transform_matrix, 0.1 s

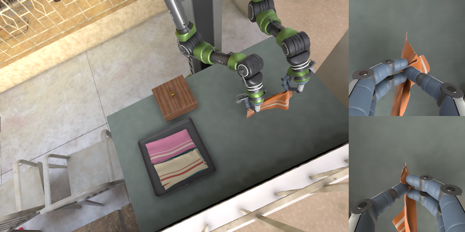R 564 -74 180, 0 0 -100, -100 5 0, 0, tips 0 -6 142, 12 8 144, -12 7 145. L 567 122 180, 0 -1 -100, 100 9 0, 0, tips 0 6 142, 12 -7 145, -12 -7 144. Base. Camera 861 -395 1081, -43 -2 -90, 39 90 -20
right matrix: -0.048 -0.999 -0.001 0.564 -0.999 0.048 -0.002 -0.074 0.002 0.000 -1.000 0.180; gripper: 0.000; thumb: 0.000 -0.006 0.142; index: 0.012 0.008 0.144; middle: -0.012 0.007 0.145
left matrix: -0.094 0.996 0.000 0.567 0.996 0.094 -0.010 0.122 -0.010 -0.001 -1.000 0.180; gripper: 0.000; thumb: 0.000 0.006 0.142; index: 0.012 -0.007 0.145; middle: -0.012 -0.007 0.144
base: 0.000 0.000 0.000

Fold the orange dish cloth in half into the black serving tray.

right matrix: -0.049 -0.999 -0.001 0.564 -0.999 0.049 -0.003 -0.074 0.003 0.001 -1.000 0.180; thumb: 0.000 0.008 0.135; index: 0.012 -0.003 0.140; middle: -0.012 -0.005 0.139
left matrix: -0.094 0.996 0.000 0.567 0.996 0.094 -0.009 0.122 -0.008 -0.001 -1.000 0.180; thumb: 0.000 -0.006 0.135; index: 0.012 0.004 0.139; middle: -0.012 0.003 0.139
base: 0.005 -0.060 0.001
